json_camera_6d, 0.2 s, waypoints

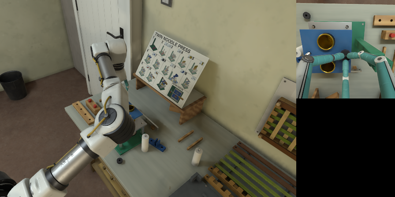R -146 14 1081, -6 75 66, -17 -66 73, 8, tips 0 -10 199, 9 5 200, -9 5 200. Base. Camera 929, 4 -77 -64
{"arm": {"position": [-0.146, 0.014, 1.081], "rotation": [-0.984, 0.068, -0.166, -0.169, -0.662, 0.730], "gripper": 0.008, "thumb": [0.000, -0.010, 0.199], "index": [0.009, 0.005, 0.200], "middle": [-0.009, 0.005, 0.200]}, "base": [0.000, 0.000, 0.000]}

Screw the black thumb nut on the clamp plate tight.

{"arm": {"position": [-0.146, 0.014, 1.081], "rotation": [-0.727, 0.422, -0.542, -0.684, -0.515, 0.516], "gripper": 0.008, "thumb": [0.000, -0.011, 0.199], "index": [0.009, 0.005, 0.200], "middle": [-0.010, 0.005, 0.200]}, "base": [0.000, 0.000, 0.000]}
